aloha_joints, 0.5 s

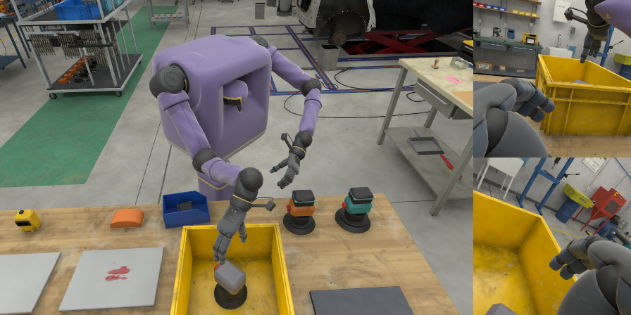R joints 39 5 11 79 133 93 -115, 547 -471 1112, 12 -17 -98, 3 -98 18, 83, tips 17 -11 104, 26 92 107, 7 92 107. L joints 65 20 -98 82 128 -10 -8, 432 -92 1064, -37 -70 -62, -81 56 -15, 83, tips 17 11 104, 26 -92 107, 7 -92 107. Torso joints 536. Camera 908 -836 1828, -54 58 -61, 74 67 -1
[1.130, 0.342, -1.714, 1.431, 2.234, -0.169, -0.131, 1.00, 0.017, 0.011, 0.104, 0.026, -0.092, 0.107, 0.007, -0.092, 0.107, 0.678, 0.082, 0.191, 1.379, 2.325, 1.629, -2.012, 1.00, 0.017, -0.011, 0.104, 0.026, 0.092, 0.107, 0.007, 0.092, 0.107, 0.536]

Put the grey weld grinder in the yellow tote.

[1.130, 0.342, -1.714, 1.431, 2.234, -0.169, -0.131, 1.00, 0.017, 0.012, 0.104, 0.026, -0.093, 0.107, 0.007, -0.092, 0.107, 0.676, 0.084, 0.193, 1.377, 2.327, 1.625, -2.011, 1.00, 0.017, -0.011, 0.104, 0.026, 0.092, 0.107, 0.007, 0.092, 0.107, 0.536]
